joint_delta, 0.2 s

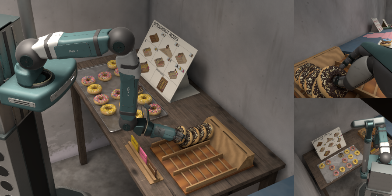R joints -11 71 112 -74 55, 611 149 872, 53 61 -59, 83 -50 24, 12, tips 15 28 124, 16 65 126, 6 44 64. Torso joints 753. Base. Camera 836 -1047 1903, -25 78 -57, 95 31 1

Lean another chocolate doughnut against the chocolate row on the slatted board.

R502497500519524488t500506499i501495498m500500500 B500500500
